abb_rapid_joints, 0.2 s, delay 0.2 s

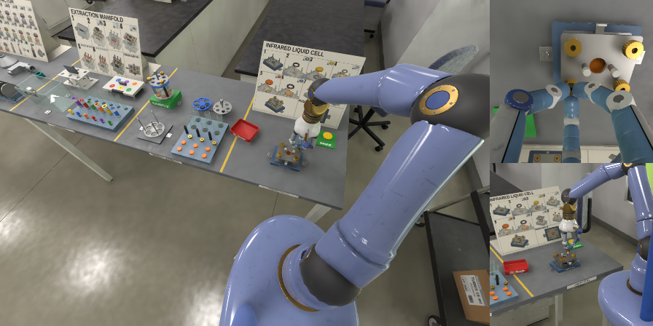R joints 30 36 45 106 -31 52 -25, 507 36 85, 0 1 -100, 58 82 0, 5, tips 0 -11 146, 9 5 147, -9 5 146. Torso joints 528. Base. Camera 7 164 701, 52 10 -85, 18 -98 0
MoveAbsJ [30.1,35.6,45.1,105.8,-31.1,51.9,-25.2], vmax, fine, tool0;
g_MoveTo 5.1;
Set_thumb [0.0,-10.6,146.2];
Set_index [8.8,5.1,146.7];
Set_middle [-9.4,5.5,146.4];
Set_torso [527.6];
Set_base [0.0,0.0,0.0];

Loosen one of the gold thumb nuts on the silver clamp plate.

MoveAbsJ [24.6,33.8,37.3,105.8,-25.6,49.4,5.5], vmax, fine, tool0;
g_MoveTo 5.6;
Set_thumb [0.0,-10.8,147.1];
Set_index [8.2,4.5,146.5];
Set_middle [-9.7,5.9,147.0];
Set_base [0.2,0.1,0.0];
